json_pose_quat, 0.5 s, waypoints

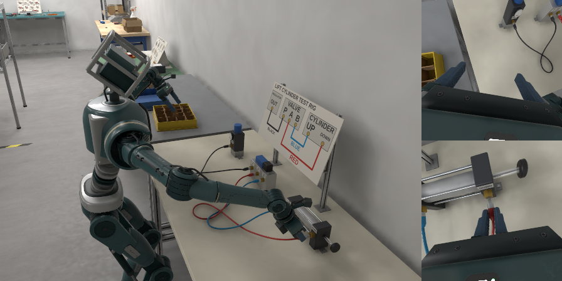R 553 -595 68, 55 0 -83, -1 -100 0, 13. L 370 359 233, 52 -28 -80, -48 -88 -1, 110. Base. Camera -81 -1405 907, 31 84 -44, 94 -34 1
{"right": {"position": [0.553, -0.595, 0.068], "rotation": [0.001, 0.957, -0.002, 0.290], "gripper": 0.013}, "left": {"position": [0.370, 0.359, 0.233], "rotation": [0.075, 0.920, -0.238, 0.303], "gripper": 0.110}, "base": [0.000, 0.000, 0.000]}

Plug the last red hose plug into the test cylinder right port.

{"right": {"position": [0.562, -0.594, 0.069], "rotation": [0.004, 0.957, -0.010, 0.290], "gripper": 0.000}}
